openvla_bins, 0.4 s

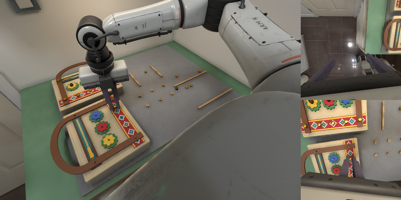R -130 19 524, 1 66 75, 95 -23 20, 13. L -430 193 149, 0 67 75, 75 -49 44, 128. Base. Head -41 48. Camera 486, 0 -67 -75

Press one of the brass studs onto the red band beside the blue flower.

128 131 131 128 128 128 1 128 128 128 128 128 128 255 128 128 128 128 128
